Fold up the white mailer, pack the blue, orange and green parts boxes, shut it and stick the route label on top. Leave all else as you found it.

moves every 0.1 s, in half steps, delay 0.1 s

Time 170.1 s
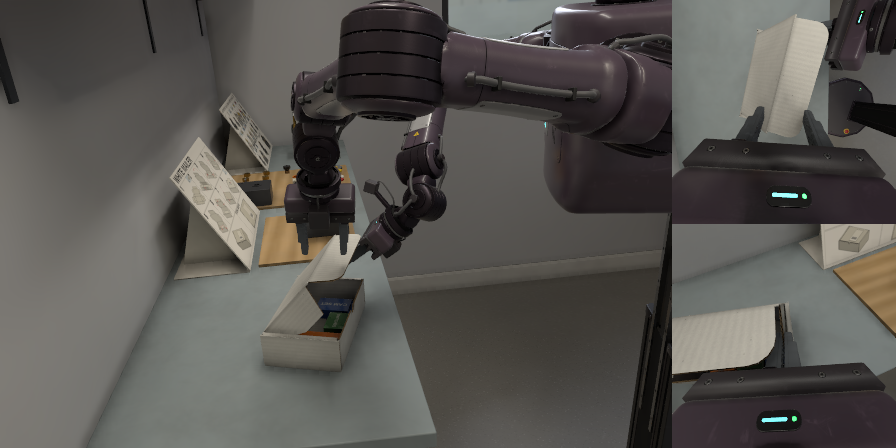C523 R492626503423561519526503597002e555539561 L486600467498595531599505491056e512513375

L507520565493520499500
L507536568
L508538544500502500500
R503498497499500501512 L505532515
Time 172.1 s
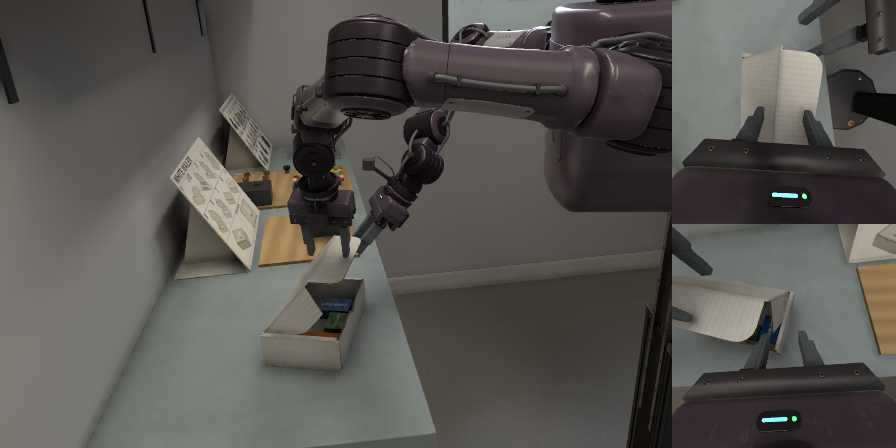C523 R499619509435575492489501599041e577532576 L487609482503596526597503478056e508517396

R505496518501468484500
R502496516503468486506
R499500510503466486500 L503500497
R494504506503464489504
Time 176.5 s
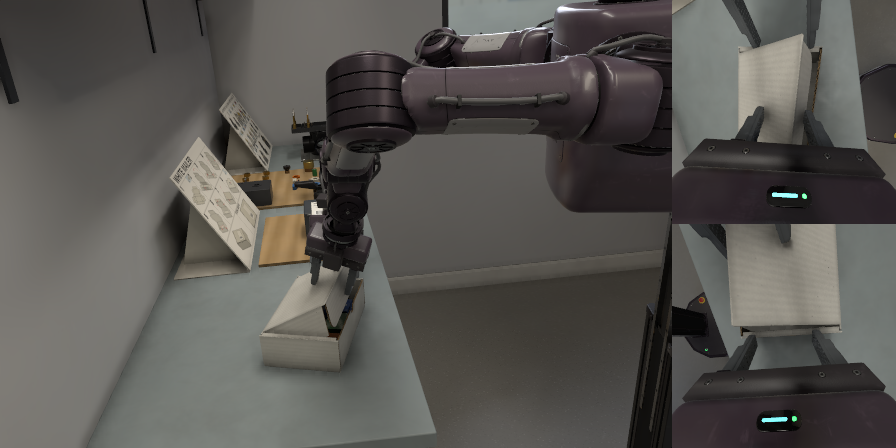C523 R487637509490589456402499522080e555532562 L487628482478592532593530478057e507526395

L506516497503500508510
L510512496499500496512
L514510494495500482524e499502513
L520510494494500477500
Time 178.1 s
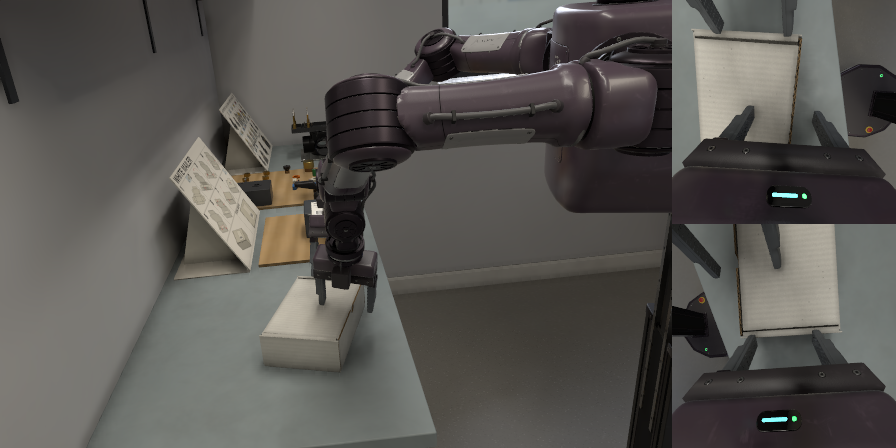C523 R487637509490589456402499521080e555532562 L493637480495596528597512477084e507531397

R506490500 L503482497
R504464501 L503458497
R499430510504506501500 L496432496501500499500e501458484
R502416524507514504496 L491418486503502497500e504452473
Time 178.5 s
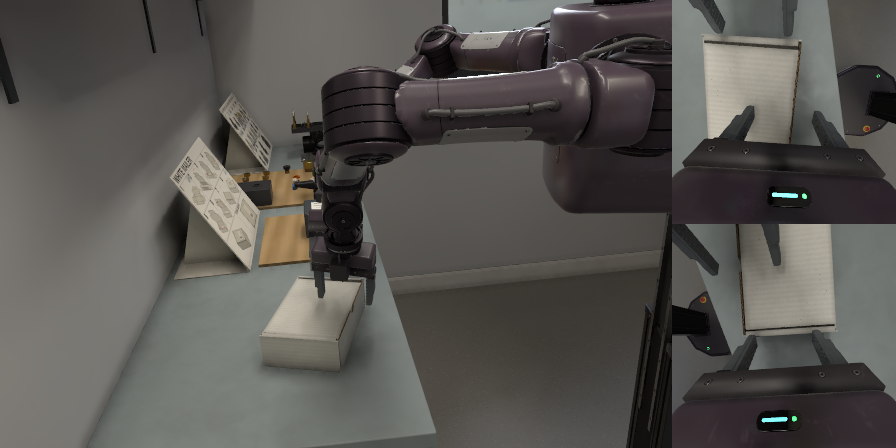C523 R487632509490590458403500522080e556530563 L493632480496596528597511477084e507529396

R499434541511522505500 L478424471507506493500e506462456
R495460554514528505493 L462442453510508490500
R490476560514530505500e520480511 L447458443513510490500
R490486562514530505500e519484510 L442468439514512488497
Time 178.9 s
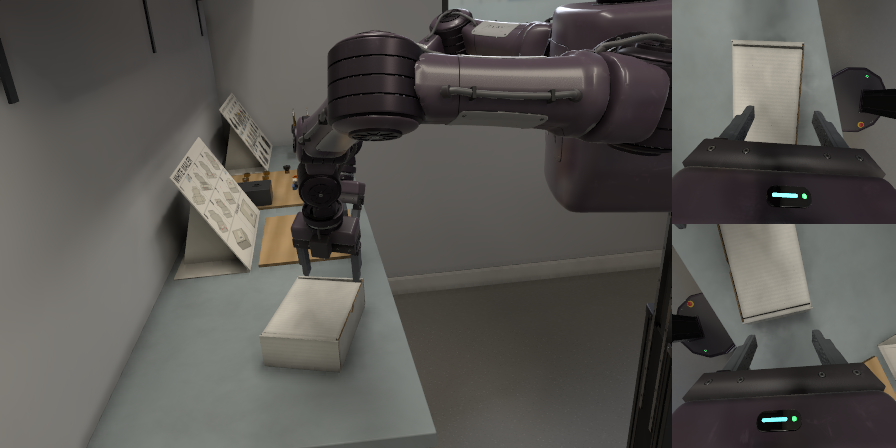C523 R486619520479593469408493539074e564523568 L486616473502594534596507473084e509520386

R490488562516530507497e514496508 L445472439515512487500
R494486564516530507494e514498508 L448470439515510490500
R497486564516530507500e513494507 L449468440514510491500
R496486562516532507497 L455472446513510490500
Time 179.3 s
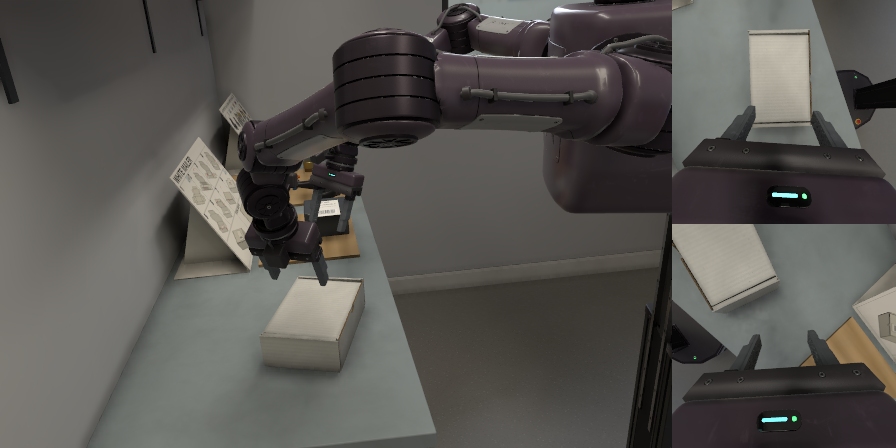C523 R484616535469594485420483558067e569520571 L473610459514589544594503465081e511519375

R496486562516532504500 L464478457511508491500
R494486564516530504497 L474486469507504496500
R496486565517530502500e496506499 L488492483503502497500
R498486565518530501497e490508496
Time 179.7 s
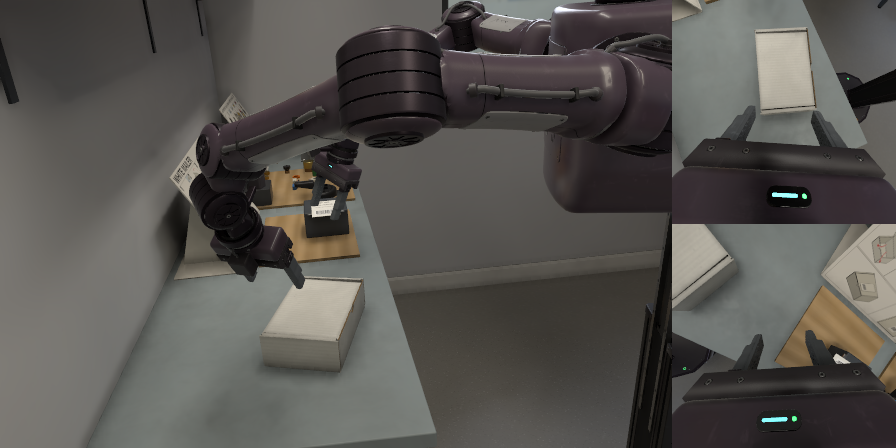C523 R482613549465593505437473573061e571519572 L465605451521585549592500461081e512519373

R501486565517530500500
R500484564516532498497 L503500500
R498484562517532497500
R498484562517530497497
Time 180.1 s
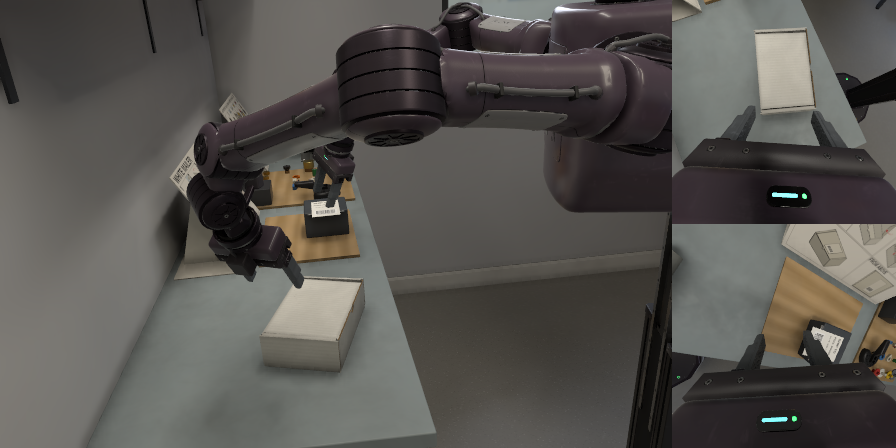C523 R482610564469592525456463582055e570520571 L466605451521585549592500460081e512518373

R500484564517530497500
R501484562517530497497e460494472
R503486561517530497500
R503486561517532497497
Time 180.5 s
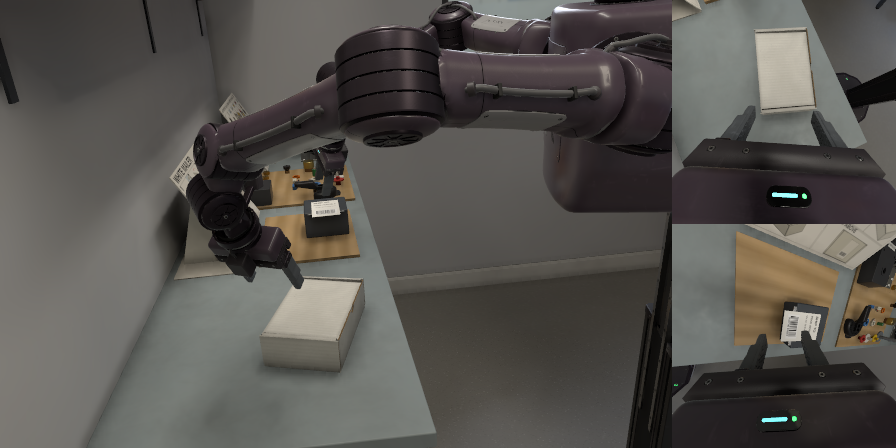C523 R481607579479588542474454585049e564519568 L465606451521585549592500460081e512518374

R503498558517532494500
R502514549515528495500
R503544525513520498500
R504568504507512498500
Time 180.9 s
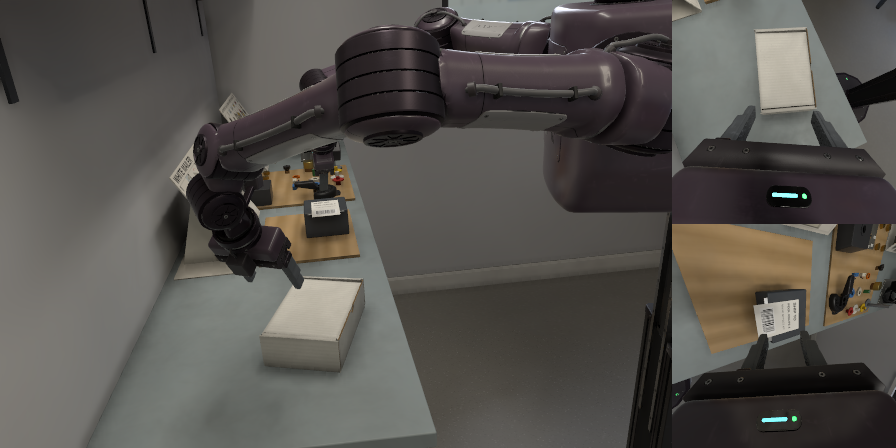C523 R481609591493583555492444583046e555521561 L465606451521585549592500460081e512518373

R504564493
R505546489
R504524490501500501500
R504506496
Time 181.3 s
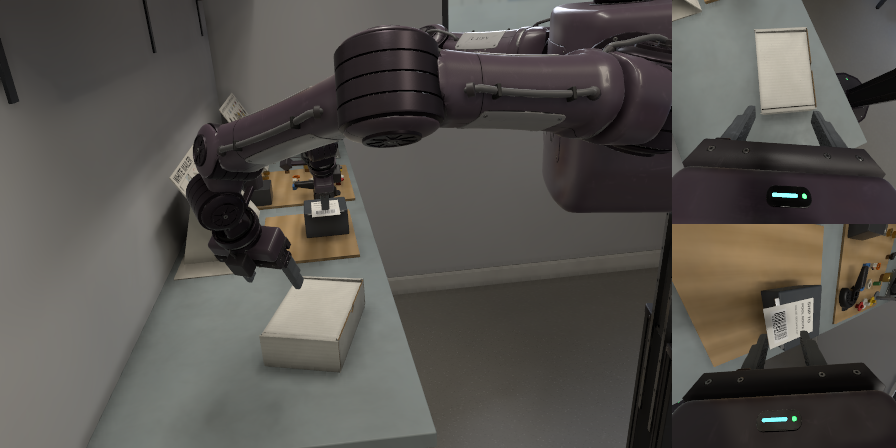C523 R482622589496582557494443582046e550529557 L465606451521585549592500460081e512518373

hold
hold
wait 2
R503510503
R502524507
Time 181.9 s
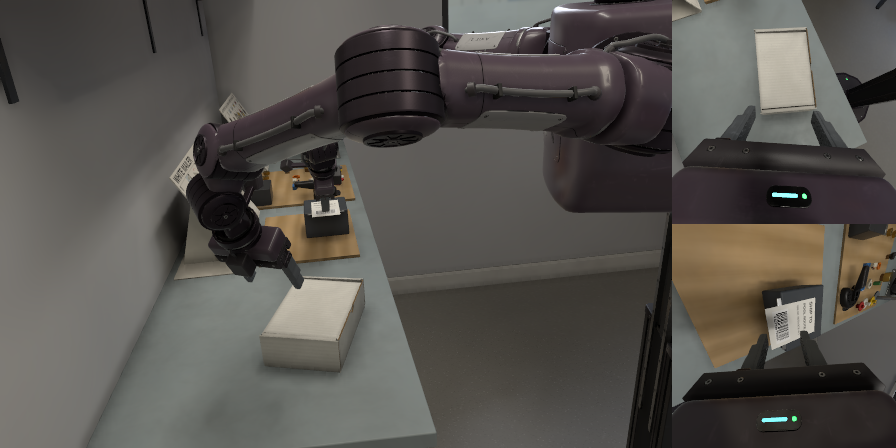C523 R482623589496582557495442582046e550530557 L465606451521585549592500460081e512518373

R502532507500498500500
R502532507
R502526513
R503520514
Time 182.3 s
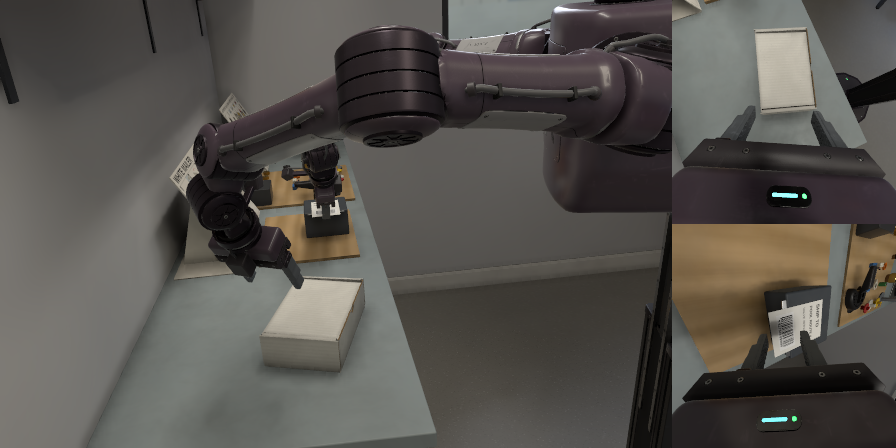C523 R481629591495582557494443582046e549534555 L465606451521585549592500460081e512518373

R502512513
R503508511
R503500508
R501492504
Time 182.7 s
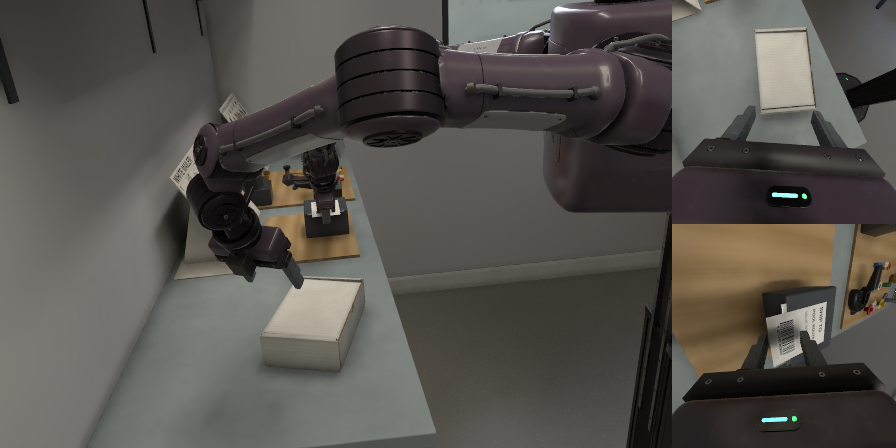C523 R481633595495582557494443582046e548537555 L465606451521585549592500460081e512518373

R503486503
R504484501500500500495
R504484499
R504484499500500500486
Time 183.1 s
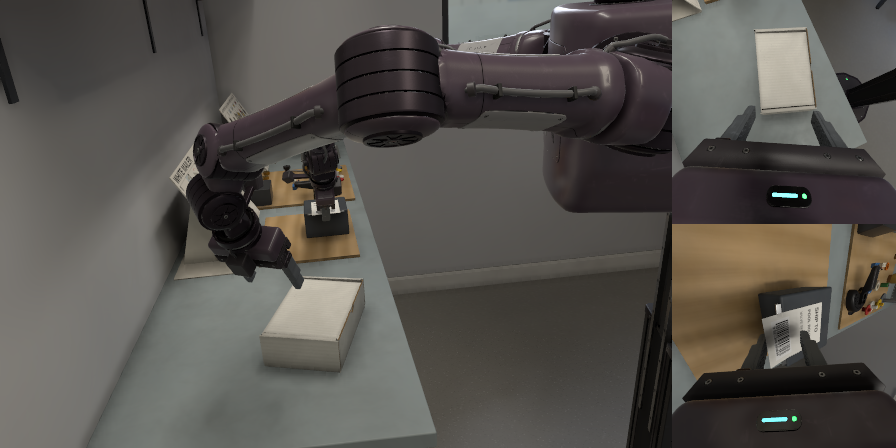C523 R481631596495582557494443582046e549536555 L465606451521585549592500460081e512518373

R503484500
R503488506501500501481
R504496499500500500500
R503500497
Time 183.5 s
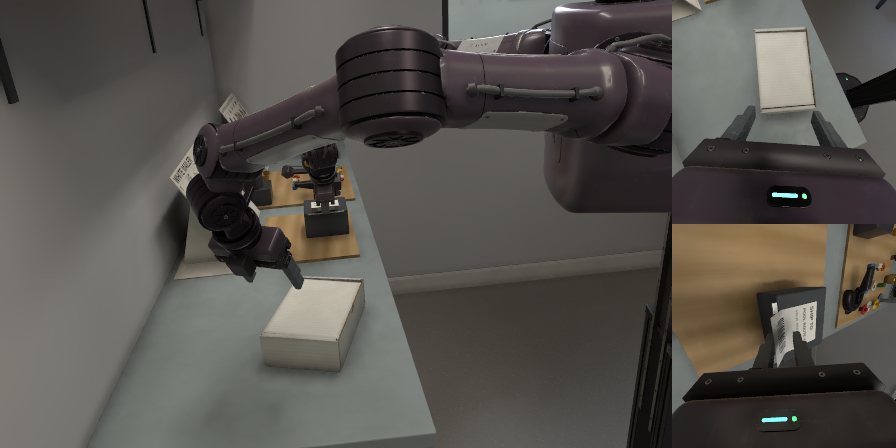C523 R481628595495582557494443582018e550534556 L466605450521585549592500460081e512518373

hold
hold
R504496496500500500486
hold
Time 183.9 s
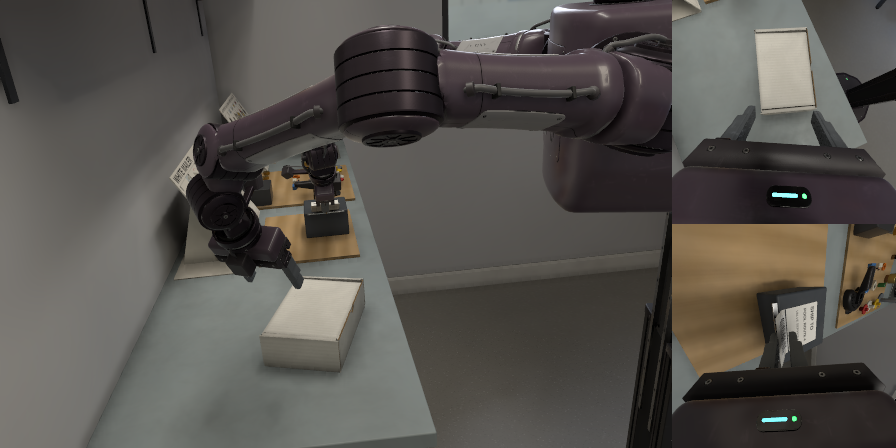C523 R481629595496582557494443582014e549535556 L465606451521585549592500460081e512518373

hold
hold
R504496499
R503482503
R503466508
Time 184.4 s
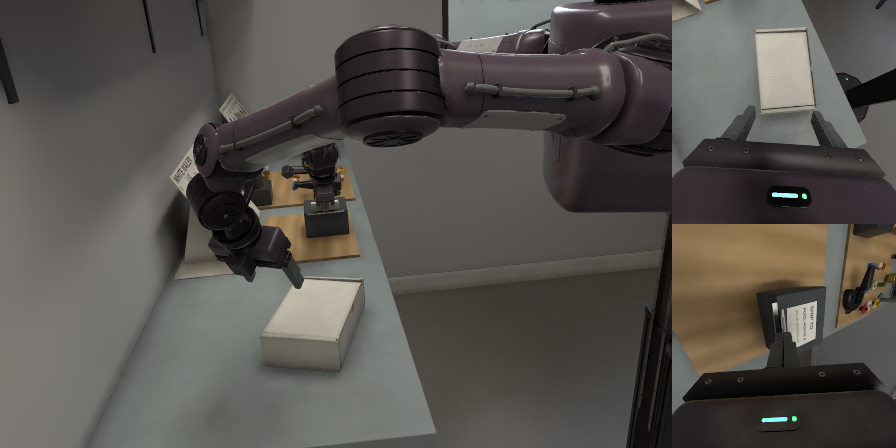C523 R481628595496582557494443582000e549534556 L465605451521585549592500460081e512518373

R503456514
R503456517
R502450518
R503444517
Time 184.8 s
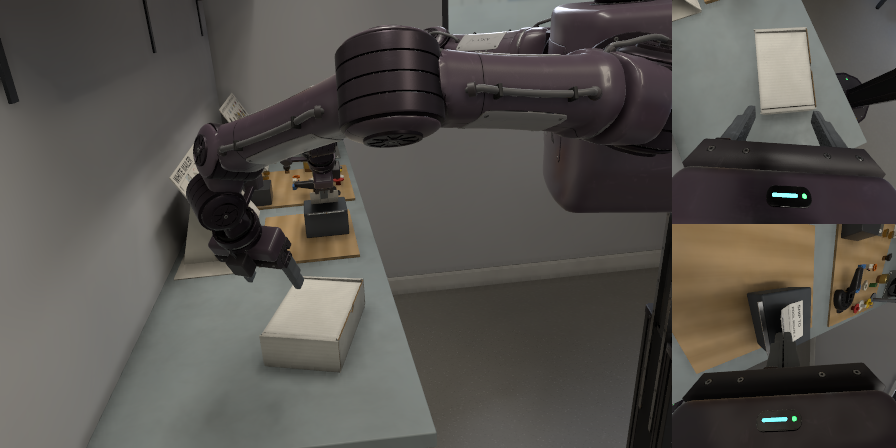C523 R481620598496582557494443582000e551530558 L465605451521585549592500460081e512518373

R504432510
R504424501
R503430497
R503446497
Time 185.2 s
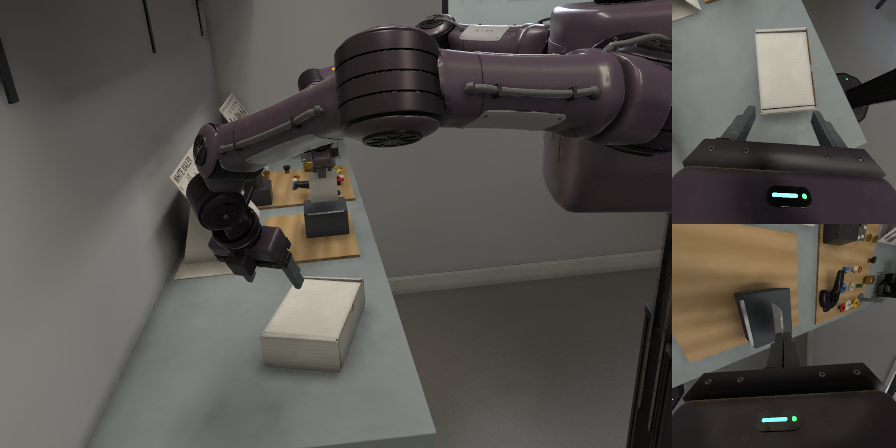C523 R481606600495582557494443582000e554523561 L465606451521585549592500460081e512518373

R503470497
hold
hold
hold
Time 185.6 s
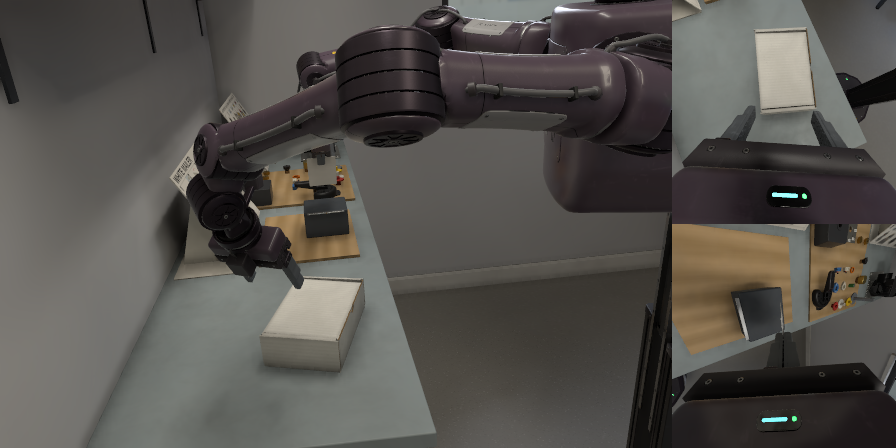C523 R481599600496582557494443582000e555520561 L465605451521585549592500460081e512518373

hold
R504496496
hold
hold
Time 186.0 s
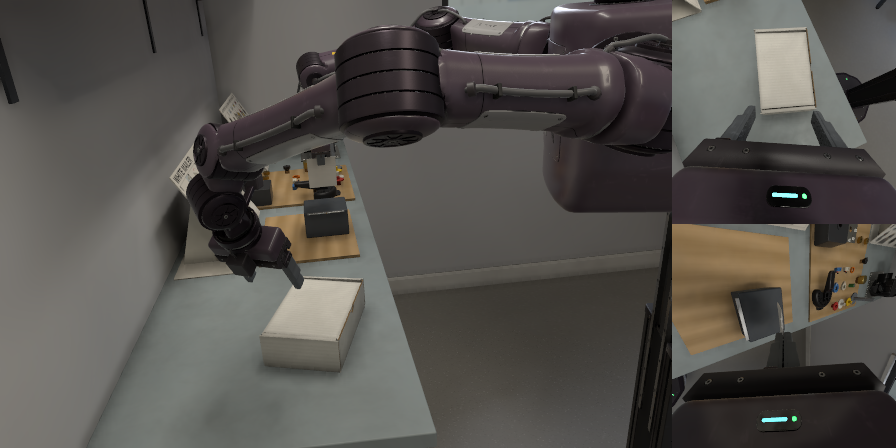C523 R481599600496582557494443582000e555520561 L465606451521585549592500460081e512518373

hold
R504502473503492503500
R505504446506484503500
R506504422509476503500e507490504
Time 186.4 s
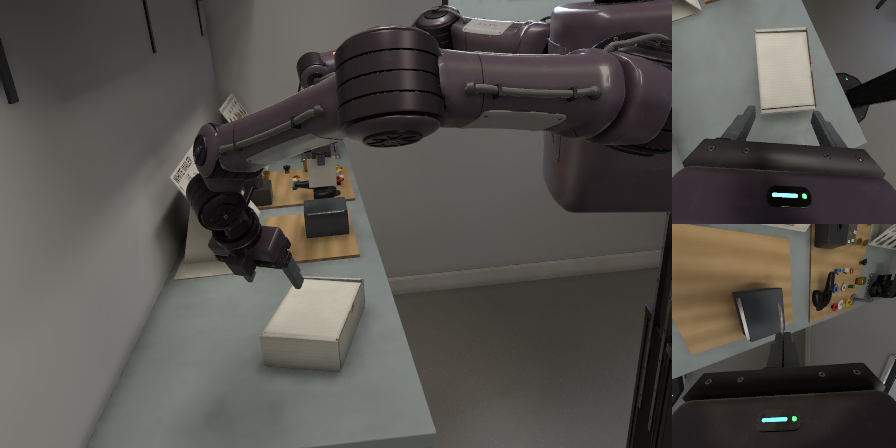C523 R481599598494581558492442581000e556520562 L465606451521585549592500460081e512518373

R505508402510470504500e503488500
R505510397511468505500
R505510397510468504500
R504510395510468504500
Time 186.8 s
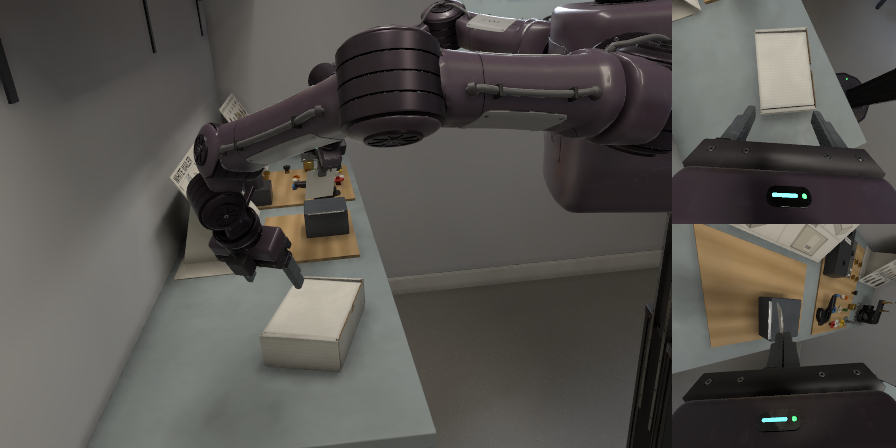C523 R481601578478576561477435573000e559518563 L466605451521585549592500460081e512518373

R505512394510468504500
R505512394510468504500e468498470
R505510394511466505500
R504508392510466507500
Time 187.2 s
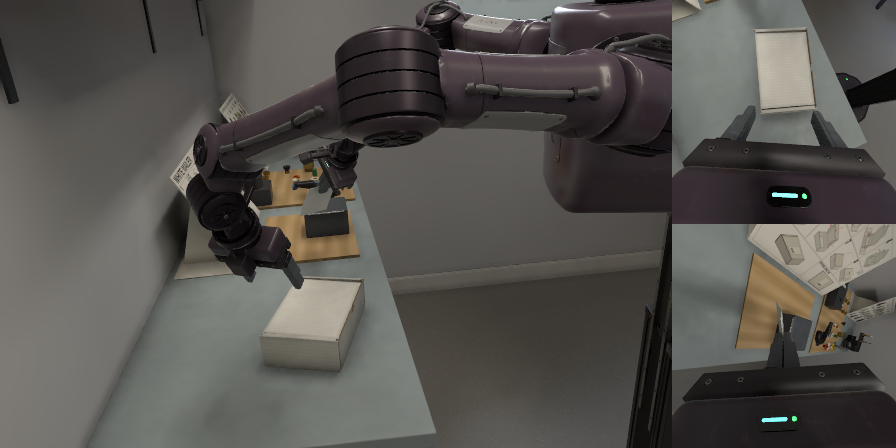C523 R482604555461571559463429560000e554518560 L465606451521585549592500460081e512519374

R506510392507468507500
R505510394507468507500e459508453
R504510392507468510500e458502443 L503498500
R505510391506468511500e458492432
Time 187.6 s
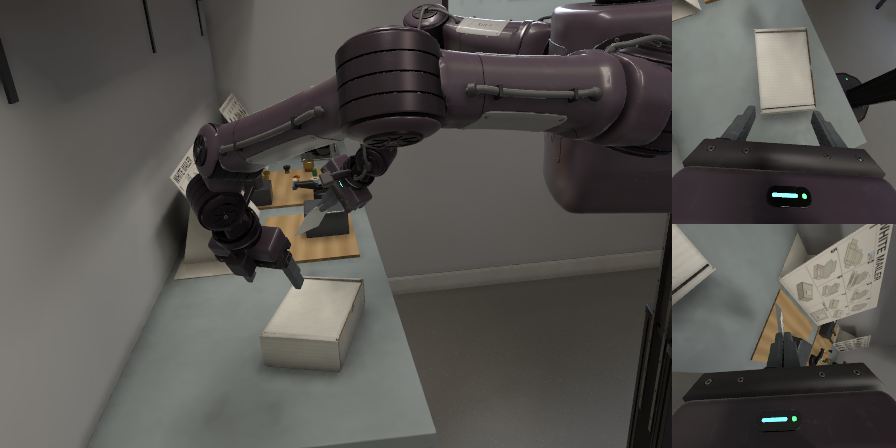C523 R482606531443564551453423544000e546519551 L465605451521585549592500460081e512518374

R508510391507468510500e459496424
R508508391507466510500e465508430
R508510391506466508500e470518436
R507508401504470510500e476520441
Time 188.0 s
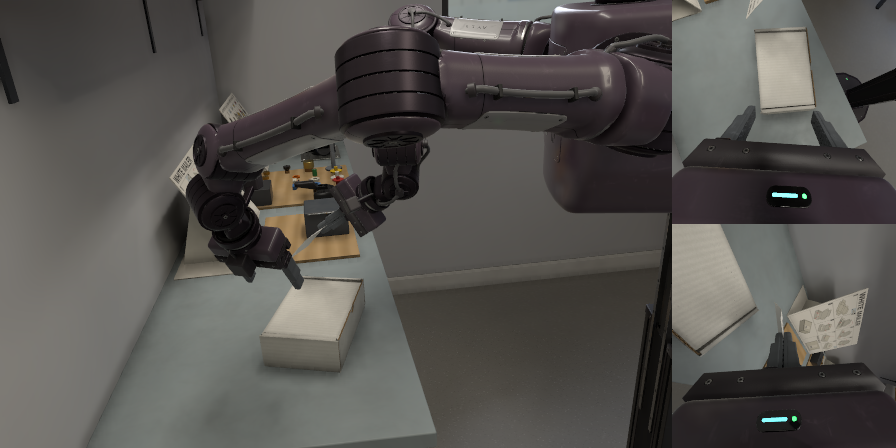C523 R483608506426556537450417527000e537519535 L465606450521585549592500460081e512518374

R507508409504472510500e481520445
R507506432504478507500e488514461
R506504456501486504500e492508476
R505500480e497500489
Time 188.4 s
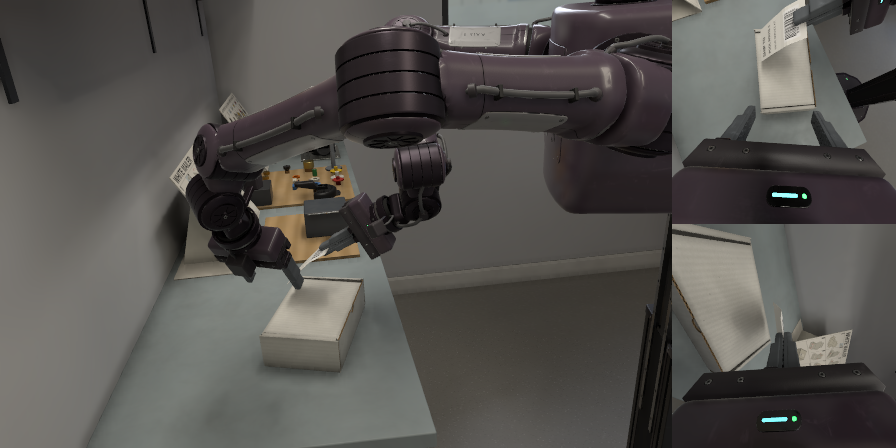C523 R484610486417550523452414513000e533523522 L465605450521585549592500460081e512518374

R506498497500498500500
R504498501
hold
hold
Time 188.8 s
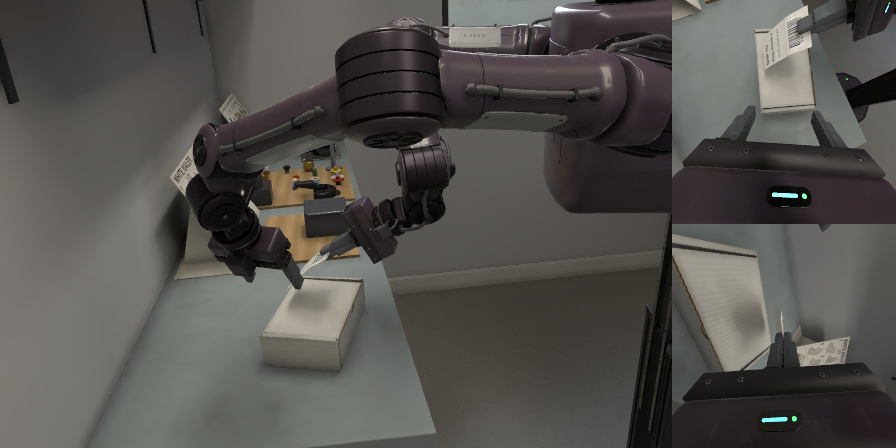C523 R484611483416550521452413512000e532523521 L465605450521585549592500460081e512518374

hold
R503498503
hold
hold
hold
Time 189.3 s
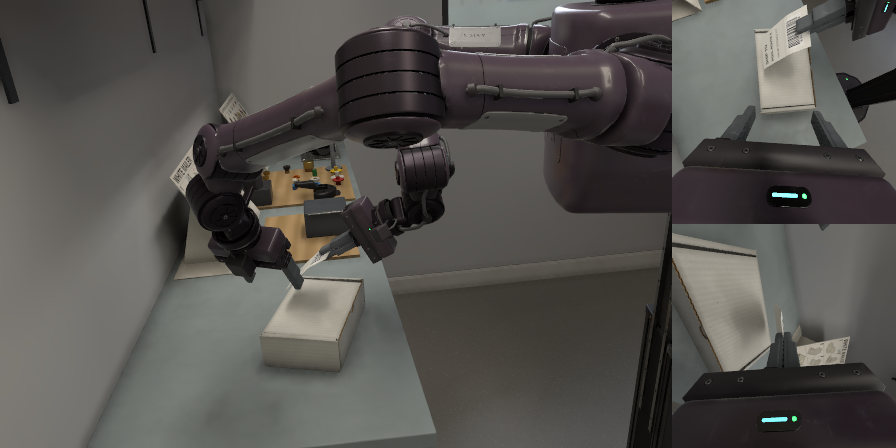C523 R484611484416550521452413512000e533523521 L465606450521585549592500460081e512518374

R503518503500498500500 L505510515493496502485
R503538503500496500500 L505524532487492502460
R504542504 L502538549479490502460
R506538503500498500500e499524501 L501546559473488502460
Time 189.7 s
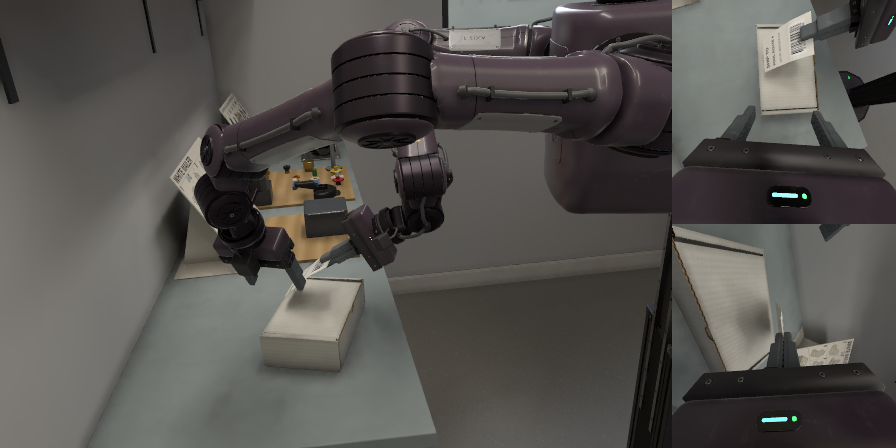C523 R484616484415550519451413511000e532525521 L466609455519588544593498464075e511519377

R507534501e500532511 L504550565472486503460
R511530500e503534514 L507550565473486505460
R516528498e504528504 L511546566476490505460
R517528497 L514544569480494503500
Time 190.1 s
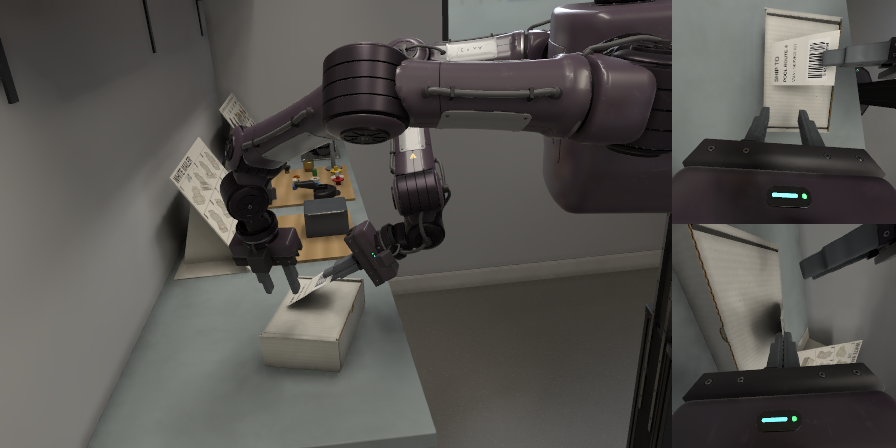C523 R485624484415550519451413511000e533533523 L466621469514596526596493474037e507523398

R515528495 L515540568486496503500
R515528495 L517536563492498503500
R513524496 L515528551494500503500
R508518497 L513520535
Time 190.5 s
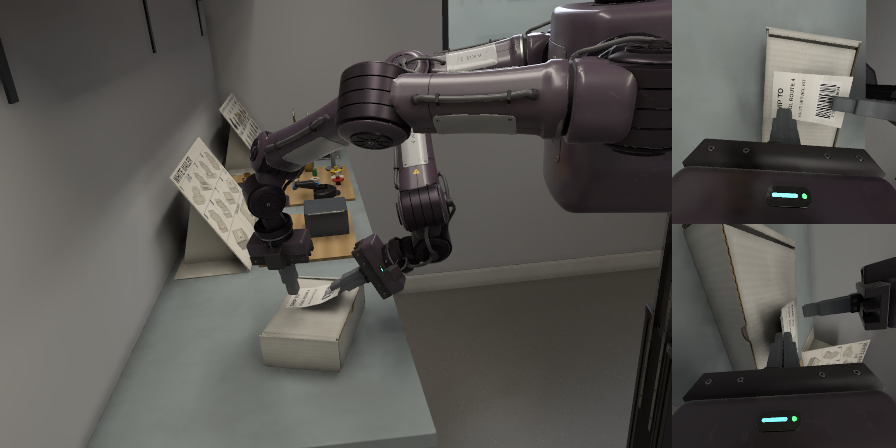C523 R487631484415550519451413511000e533538522 L469630484512598517597492477000e511531420

L507522515499500501500
L504524501
R503498497 L503520497
L503514497
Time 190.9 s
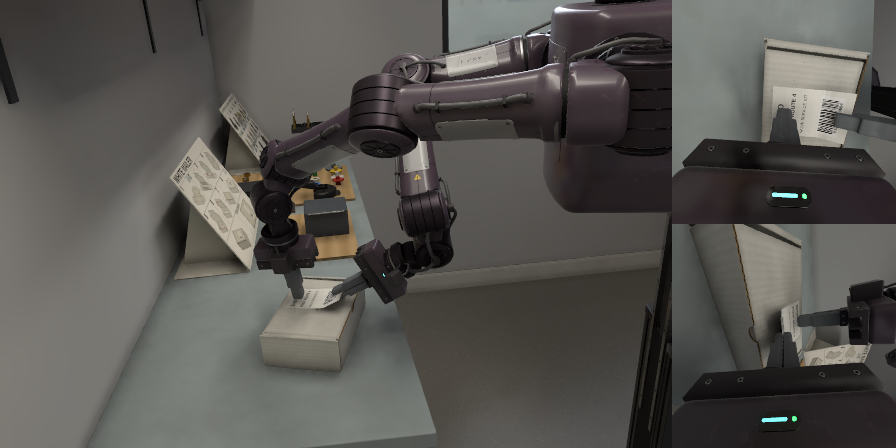C523 R488633484415550519451413511000e533540521 L470635488511598515597492477000e514536428

L506508497
hold
hold
R503498497500500500516
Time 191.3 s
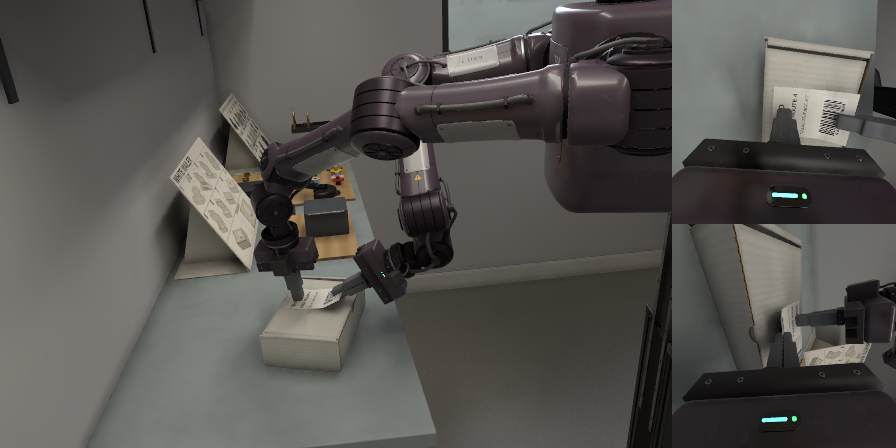C523 R488633484415550519452413511000e533540521 L470636488511598516597493477000e514537428

hold
hold
hold
hold
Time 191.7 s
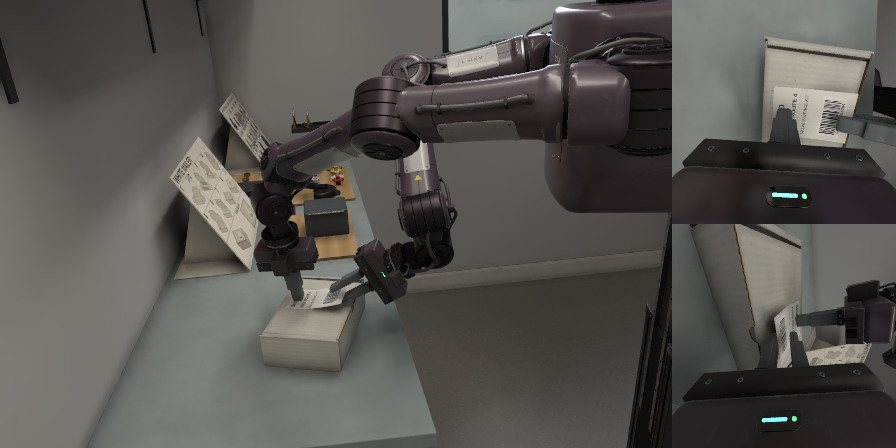C523 R488633483415550519451413511016e533540521 L470636488511598515597493477000e514537428

hold
R513496498
R530490492e509532528
R543480505499500496511e524536562
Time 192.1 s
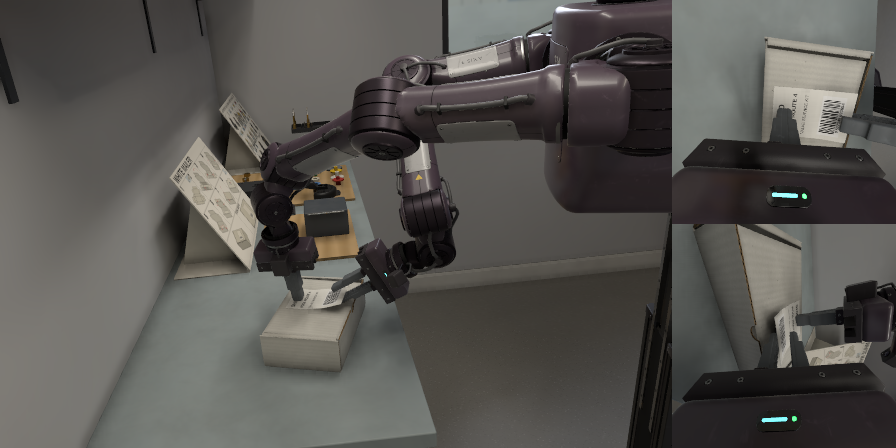C523 R490632483415550519452413511016e533541522 L470636488511598516597493477000e514537428

R549472527498500490500e531520586
R548466551497500483529e536476595
R544464570495500479500e530418590
R540462577495500476533e535382576 L506500497
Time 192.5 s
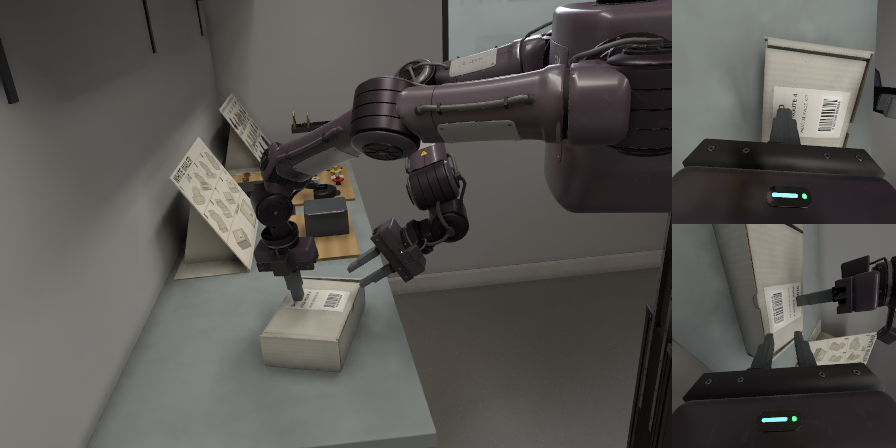C523 R499626491421558518443419512036e540545540 L470636488511598515597493477000e514537428

R540464577494500475500e551378577 L510488496
R534468566494500477512e569414581 L527484490501500504500
R528474546497500483500e572466572 L552484483503500511500
R519482527498500490500e552492550 L553490485503500511500
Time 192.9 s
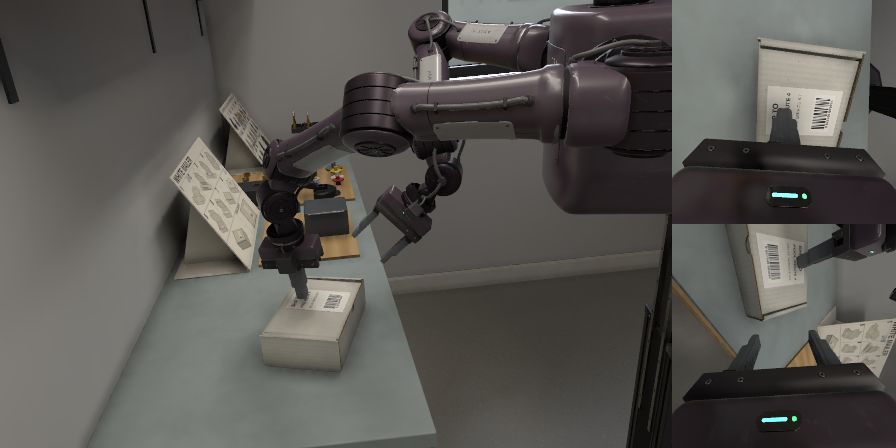C523 R507619508432572515430430515070e552523558 L473634487508598516597495477000e512534423

R509492508 L532506489502500507500
L511518494
L501520499
L500514500
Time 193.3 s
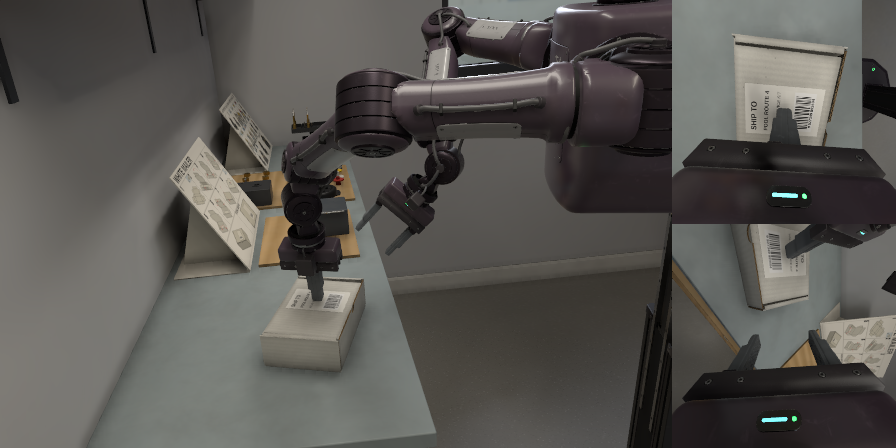C523 R508617510434574514428432516070e559522564 L479636485504599517597500477000e509532415

hold
L506502497
L508490497
L524478492
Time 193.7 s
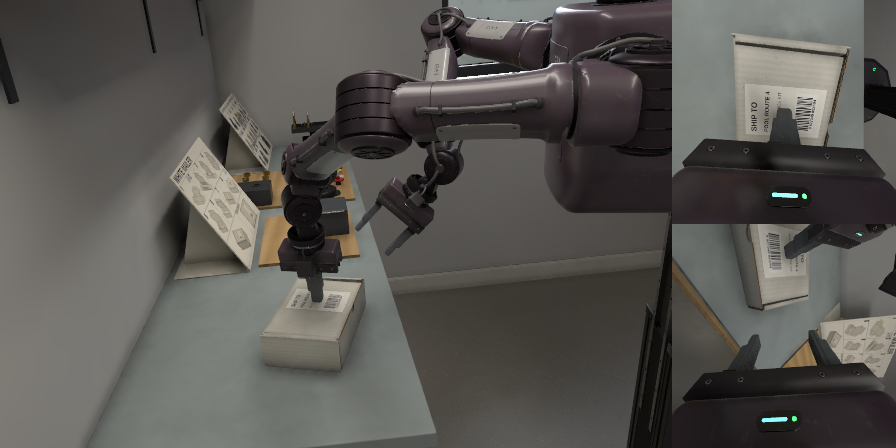C523 R508618510434574514428432516070e559522564 L479636486504599517597500477000e509533415

R503496497 L546472486
L553484485
L534512488
L511528494
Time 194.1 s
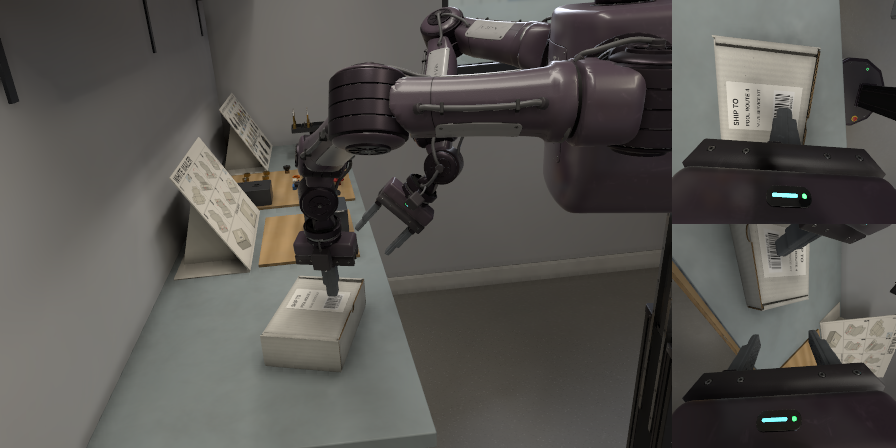C523 R509617510434574514428432516070e559522565 L488633484504598517597500477000e508530409

L501526499
L500514500
hold
hold
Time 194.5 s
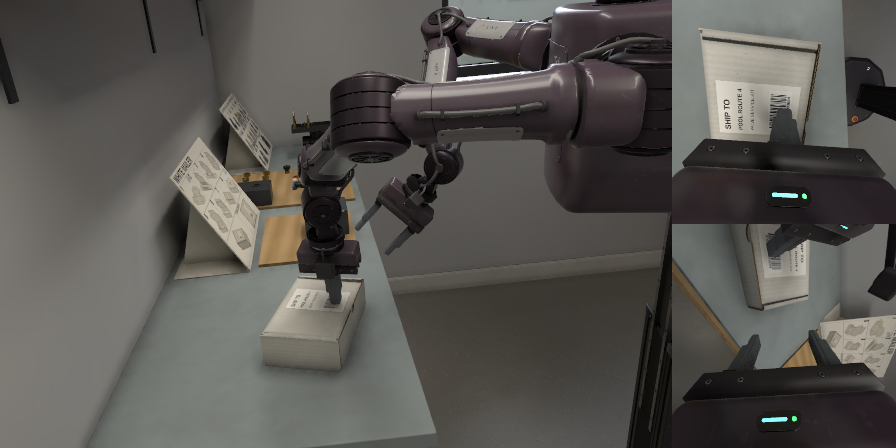C523 R508617510434574514428432516070e559522564 L488636483504599517597500477000e508532409

hold
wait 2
R500498497
R499498496
hold
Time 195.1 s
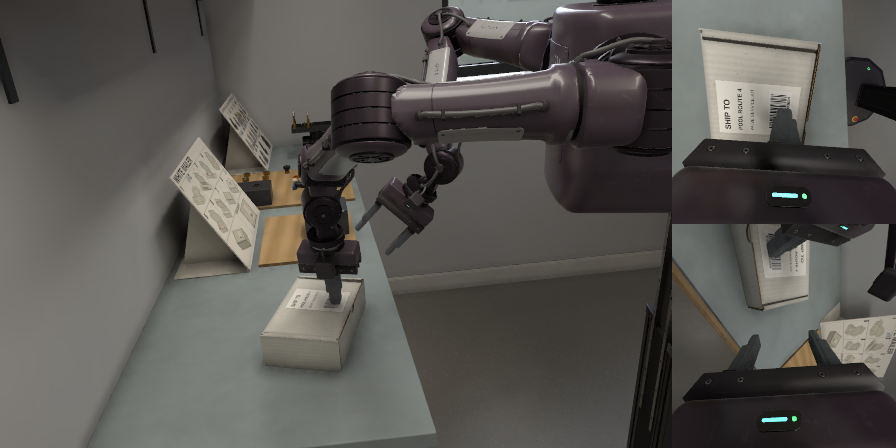C523 R508617510434574514428432516070e559522564 L488636483504599517597500477000e508533409

hold
R501496501e507504507 L504482499
R503490506499500499503e517506517 L503458494501500499513
R506484511e526504522 L502440472506496500500
